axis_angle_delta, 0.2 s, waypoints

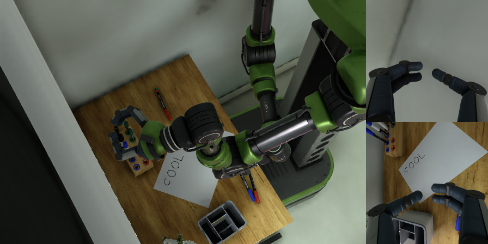R 362 120 130, 42 -33 -84, -90 -21 -37, 16, tips 0 -17 129, 12 16 131, -12 16 131. L 660 71 708, 66 -70 -27, 64 71 -30, 17, tips 0 18 130, 12 -16 131, -12 -16 131. Base. Camera 680 572 1962, -14 -33 -93, -91 40 -1

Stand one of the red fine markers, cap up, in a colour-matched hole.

right position: -4.8 4.5 -1.6; rotation: 0.81 0.48 -0.32 17.0; gripper: 1.6; thumb: 0.0 0.1 0.0; index: 0.0 0.0 0.0; middle: 0.0 0.0 0.0
left position: 0.0 0.0 0.0; gripper: 1.7; thumb: 0.0 0.0 0.0; index: 0.0 0.0 0.0; middle: 0.0 0.0 0.0
base: 0.0 0.0 0.0
